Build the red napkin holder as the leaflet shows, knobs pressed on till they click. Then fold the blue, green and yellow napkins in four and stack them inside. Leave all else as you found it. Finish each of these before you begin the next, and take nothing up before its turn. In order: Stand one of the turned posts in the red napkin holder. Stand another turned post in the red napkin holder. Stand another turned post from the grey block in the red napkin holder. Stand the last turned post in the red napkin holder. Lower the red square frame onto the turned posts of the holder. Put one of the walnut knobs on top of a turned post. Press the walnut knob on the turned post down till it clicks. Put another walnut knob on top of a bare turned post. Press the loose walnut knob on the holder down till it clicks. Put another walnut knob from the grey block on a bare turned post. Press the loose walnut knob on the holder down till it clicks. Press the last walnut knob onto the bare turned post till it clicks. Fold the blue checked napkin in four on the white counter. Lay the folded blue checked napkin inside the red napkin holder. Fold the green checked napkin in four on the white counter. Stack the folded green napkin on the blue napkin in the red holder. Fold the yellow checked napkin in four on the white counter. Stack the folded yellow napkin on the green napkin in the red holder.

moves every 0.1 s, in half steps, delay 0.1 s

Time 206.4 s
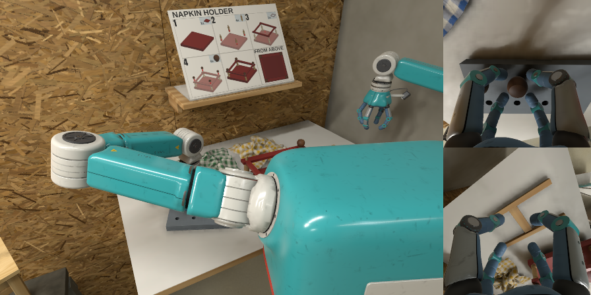C529 R632605480501600501420501440051t500468623i532500623m500532623r468500623e681567429 L473638419500600499569500572037t500525623i525500623m500475623r475500623e427565367

Lt500497500i497500500m500503500r502500500
Lt500496500i495500500m500505500r504500500
Lt500497501i497500501m500503501
Lt500496500i496500500m500504500
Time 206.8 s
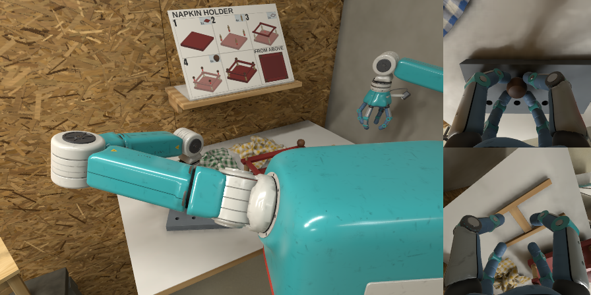C529 R632605480501600501420501440051t500468623i532500623m500532623r468500623e681567429 L473638419500600500569500572027t500520623i520500623m500480623r479500623e427565367

Lt500498499i496500498m500504498r503500499
Lt500492496i489500494m500512494r510500495
Lt500488493i482500490m500519490r517500491
Lt500486493i481500490m500520489r518500490
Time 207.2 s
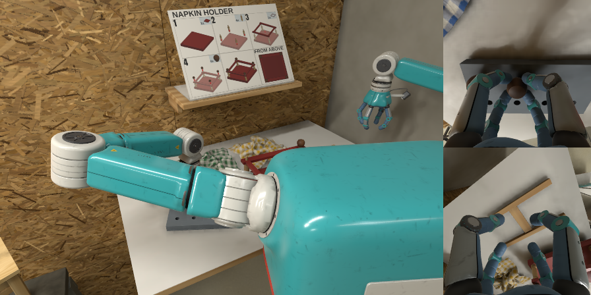C529 R632605480501600501420501440051t500468623i532500623m500532623r468500623e681567429 L473638419500600500569500572023t500518623i518500623m500481623r481500623e427565367

Lt500491496i488500495m500513494r512500495
Lr511500495
Lt500492496
Li488500494
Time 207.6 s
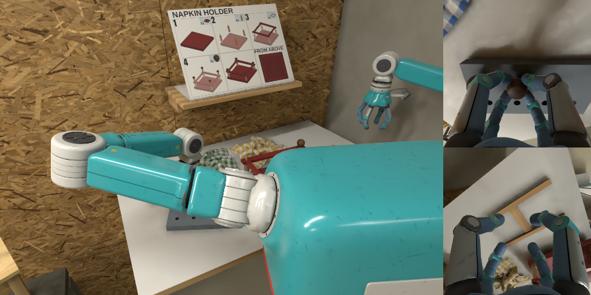C529 R632605480501600501420501440051t500468623i532500623m500532623r468500623e681567429 L473638419500600500569500572022t500517623i518500622m500482623r482500622e427565367

hold
L500494500
L500490500
L500484497503500500500
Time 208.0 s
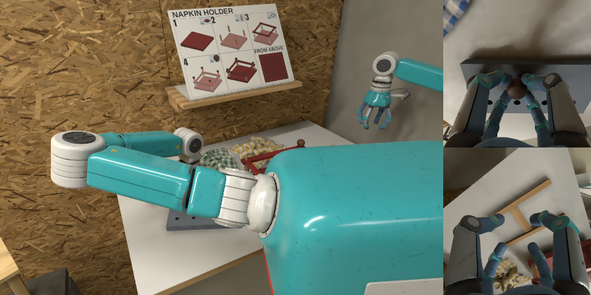C529 R632605480501600501420501440051t500468623i532500623m500532623r468500623e681567429 L473637419500600499569500572022t500517623i517500622m500482623r482500622e427565367

L500478497
L501466499
L500456500
L500442500
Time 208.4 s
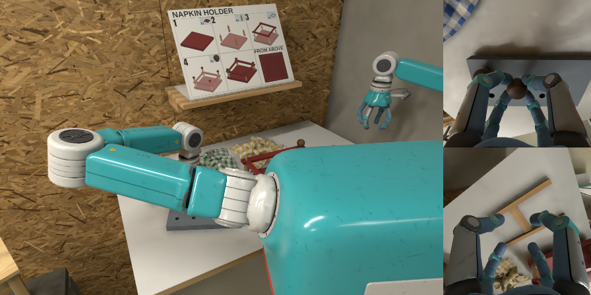C529 R632605480501600501420501440051t500468623i532500623m500532623r468500623e681567429 L473632419500600501569499572022t500517623i517500622m500482623r482500622e427563365

L500430500
L500422500
L506422503
L517434511
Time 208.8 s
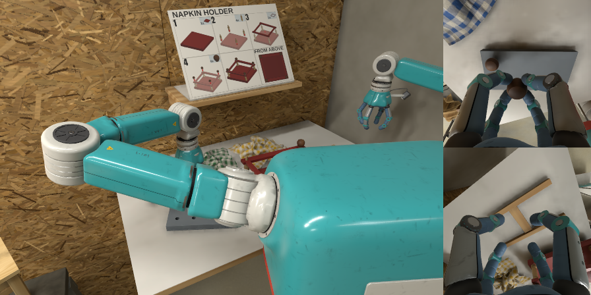C529 R632605479501600501420501440051t500468623i532500623m500532623r468500623e681567429 L474615419500600501569499572022t500517623i517500622m500482623r482500622e428558362

L532450521e503504547
L548468533e509512573
L563482544e515516593
L571490547e524522604
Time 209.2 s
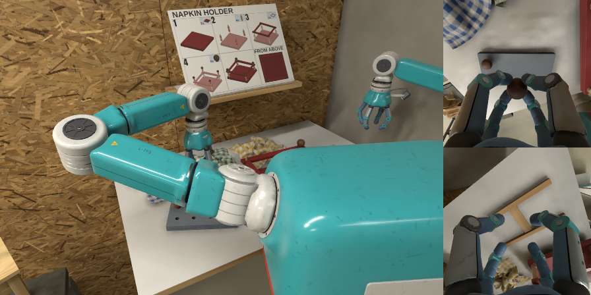C529 R632605479501600501420501439051t500468623i532500623m500532623r468500623e681567429 L483608426500600500569500572022t500517623i517500622m500482623r482500622e430561377

L574492549e533522603
L573494551e541518597
L571494552
L571496552
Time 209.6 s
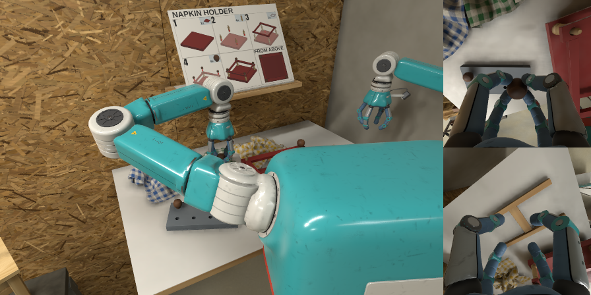C529 R632605480501600501420501440051t500468623i532500623m500532623r468500623e681567428 L497607436500600500569500572022t500517623i517500622m500482623r482500622e436564394

L569498552
L563498550
L556498543
L541498529
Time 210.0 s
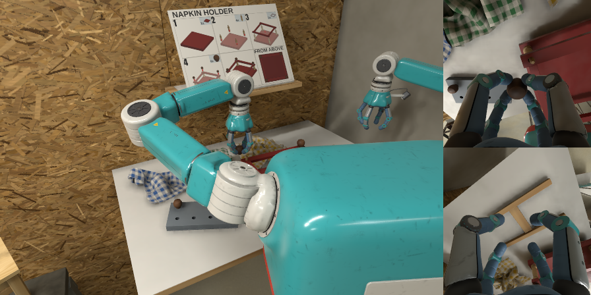C529 R632605480501600501420501440051t500468623i532500623m500532623r468500623e681567428 L512607448500600500569500572022t500517623i517500622m500482623r482500622e448566411

L525496517
L512496508
hold
hold
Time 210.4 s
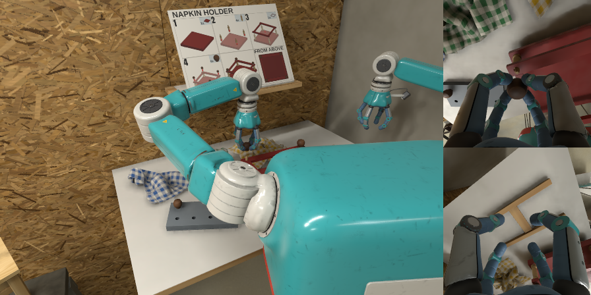C529 R632605480501600501420501440051t500468623i532500623m500532623r468500623e681567428 L517606452500600500569500572022t500517623i517500622m500482623r482500622e455567417

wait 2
L499500499
L499504499
L499508499
L500510497
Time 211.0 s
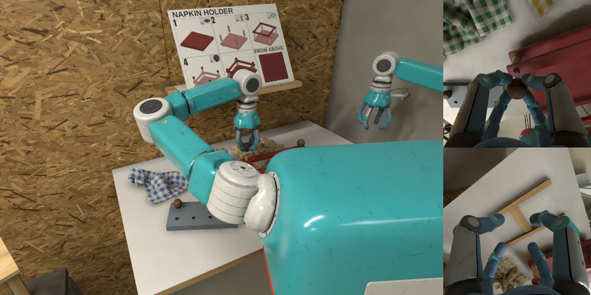C529 R632605480501600501420501440051t500468623i532500623m500532623r468500623e681567428 L517608452500600501569499572022t500517623i517500622m500482623r482500622e454567417

L501512499
L500512500
L500508500
L500504500
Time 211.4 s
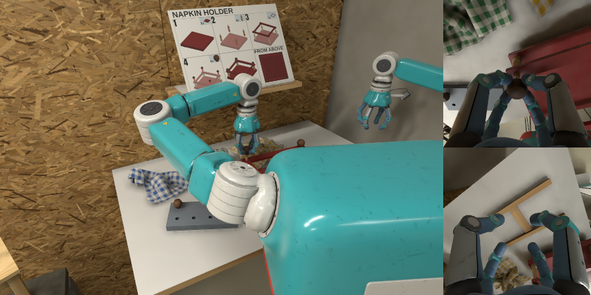C529 R632605480501600501420501439051t500468623i532500623m500532623r468500623e681567428 L517610452500600500569500572022t500517623i517500622m500482623r482500622e454569417

hold
L500498497
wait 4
L500500497
L500502497
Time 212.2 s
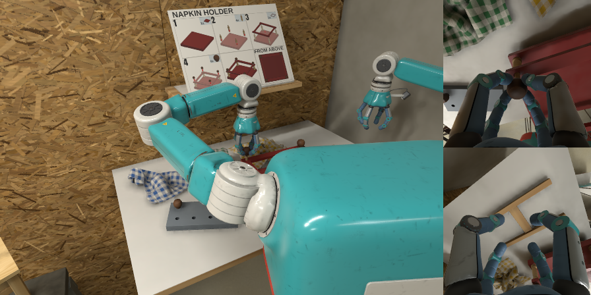C529 R632605480501600501420501440051t500468623i532500623m500532623r468500623e681567428 L517611452500600501569499572022t500517622i517500622m500482623r482500622e454569417

L501504499
L501504499
L500504497
L499504499
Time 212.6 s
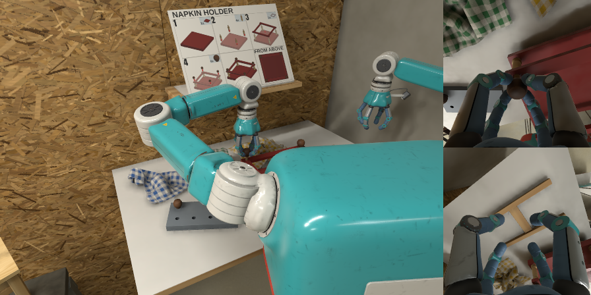C529 R632605480501600501420501440051t500468623i532500623m500532623r468500623e681567428 L517613452500600500569499572022t500517623i517500622m500482623r482500622e454570417

L499504499
L501504499499500501500
L501504499
L500504497
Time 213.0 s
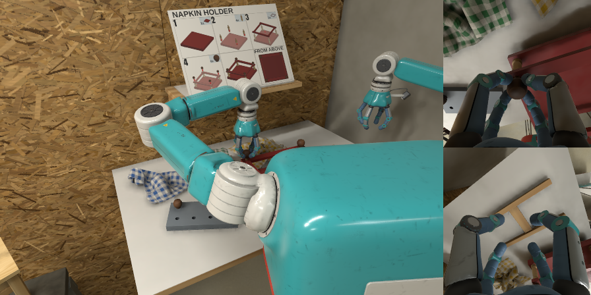C529 R632605480501600501420501440051t500468623i532500623m500532623r468500623e681567428 L517614452500600500569500572022t500517622i517500622m500482623r482500622e454570417

L500506497
L500504497
L500504497
L500504497t500491496i489500495m500514493
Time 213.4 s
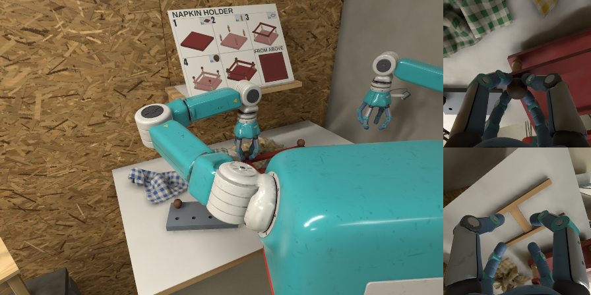C529 R632605480501600501420501440051t500468623i532500623m500532623r468500623e681567429 L517615452500600500569500572022t500517622i517500622m500482623r482500622e454571417

L500504497
L500508497t500490495i487500494m500516492r513500494
L500496497t500488494i484500492m500518490r516500492
hold
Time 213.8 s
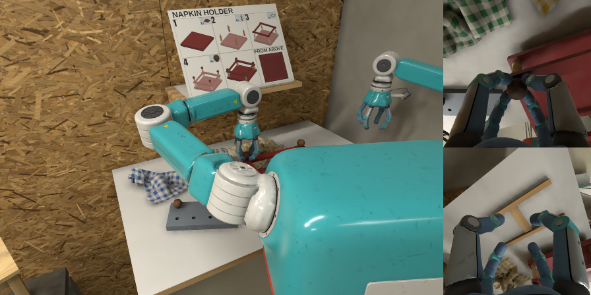C529 R632605479501600501420501440051t500468623i532500623m500532623r468500623e681567429 L517616452500600500569500572021t500517622i517500622m500482622r482500622e454571417

L500498500
hold
hold
hold
Lt500491496i489500495m500513494r510500495
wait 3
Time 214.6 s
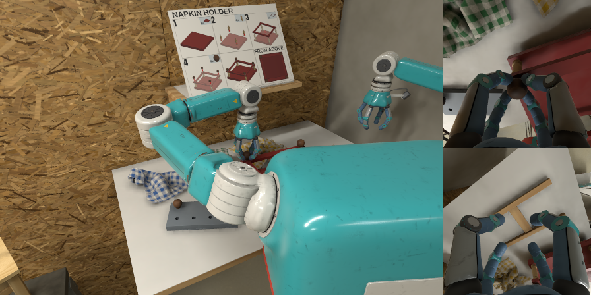C529 R632605480501600501420501440051t500468623i532500623m500532623r468500623e681567428 L517616452500600500569500572021t500517622i517500622m500482622r482500622e454571417

L500498497
L500502497
L500506497
L500508497t500490495i488500495m500514493r512500495
Lt500489494i486500494m500516492r513500494
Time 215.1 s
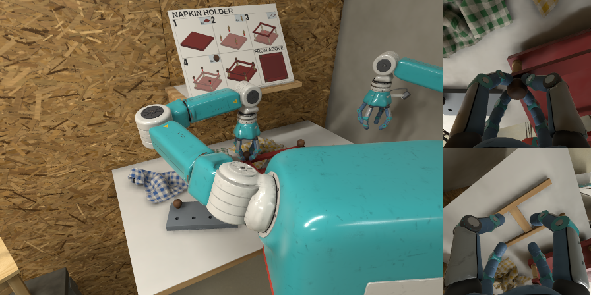C529 R632605479501600501420501440051t500468623i532500623m500532623r468500623e681567428 L517616452500600500569500572021t500517622i517500622m500483622r482500622e454572417

Lt500488494i484500493m500517491r515500493
L500508497t500487494i484500492m500518491r516500492
hold
hold
